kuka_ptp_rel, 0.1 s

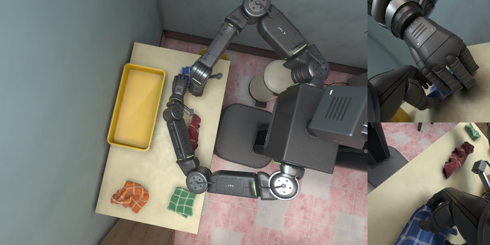R joints 100 36 -107 108 97 -70 -24, 444 -116 33, 3 -50 -87, -5 87 -50, 28, tips 13 19 104, 18 59 106, 4 60 105, -11 60 102, -23 62 92. L joints 65 21 -76 81 115 -37 -54, 523 -112 33, 3 -50 -87, -5 86 -50, 28, tips 13 -19 105, 18 -60 105, 3 -60 105, -11 -60 102, -23 -62 92. Torso joints 586. Base. Camera 452 147 995, 2 -7 -100, -96 -27 0

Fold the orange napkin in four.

R: PTP_REL {A1 0.04, A2 -0.79, A3 0.17, A4 -0.32, A5 0.15, A6 -0.05, A7 0.46}
R: GRIP(28.9)
L: PTP_REL {A1 -0.04, A2 0.76, A3 0.19, A4 0.59, A5 0.20, A6 -0.24, A7 -0.10}
L: GRIP(28.1)
